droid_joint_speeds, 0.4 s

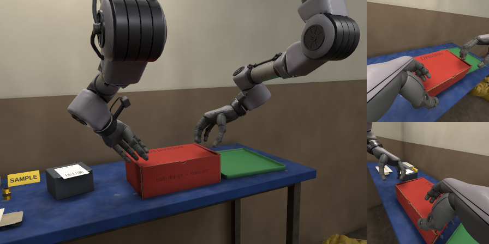R joints -27 -1 106 51 -58 -44, 258 -104 151, -12 46 -88, 85 50 15, 51, tips 16 14 125, 23 79 126, 5 80 126, -14 87 122, -34 76 109. L joints -27 0 104 49 -56 -20, 250 112 143, -21 -60 -78, -97 25 7, 52, tips 15 -12 125, 23 -79 126, 5 -79 126, -14 -85 122, -33 -71 109. Torso joints 734. Base. Camera -540 352 367, 89 -42 -16, -43 -90 -3

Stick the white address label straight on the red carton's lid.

[0.15, 0.07, -0.10, 0.26, -0.13, -0.35, 0.80, -0.002, 0.031, 0.000, -0.003, -0.035, 0.000, 0.000, -0.034, 0.000, 0.003, -0.035, 0.000, 0.005, -0.022, 0.000, 0.06, 0.31, -0.19, 0.38, 0.10, 0.60, 0.69, 0.000, -0.016, 0.000, -0.001, 0.021, 0.000, 0.000, 0.020, 0.000, 0.003, 0.035, 0.000, 0.000, 0.000, 0.000, 0.000, 0.000, 0.000, 0.000]
